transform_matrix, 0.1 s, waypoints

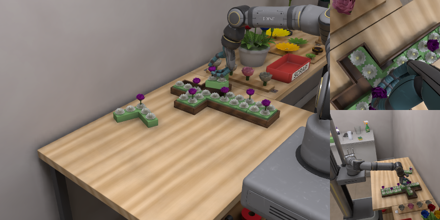R 567 -263 117, 79 14 -60, -59 -11 -80, 15, tips 13 23 104, 18 52 106, 3 50 105. Base. Camera -125 756 647, 58 -64 -49, -75 -67 -1
matrix: 0.177 -0.593 0.785 0.567 -0.984 -0.105 0.143 -0.263 -0.002 -0.798 -0.602 0.117; gripper: 0.015; thumb: 0.013 0.023 0.104; index: 0.018 0.052 0.106; middle: 0.003 0.050 0.105
base: 0.000 0.000 0.000

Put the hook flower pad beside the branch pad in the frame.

matrix: 0.129 -0.550 0.825 0.566 -0.991 -0.111 0.080 -0.262 0.048 -0.828 -0.559 0.112; gripper: 0.001; thumb: 0.014 0.030 0.103; index: 0.017 0.046 0.104; middle: 0.003 0.049 0.104
